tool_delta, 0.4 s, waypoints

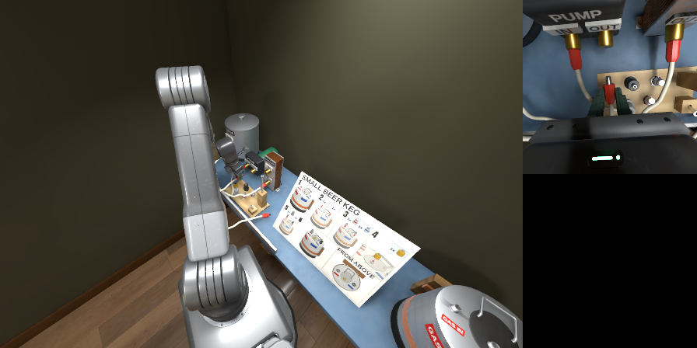R -122 686 651, 15 98 14, 67 1 -74, 19. Base. Camera 1528, 0 72 70, 100 0 0

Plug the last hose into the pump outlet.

R526504523499500501481 B500500500
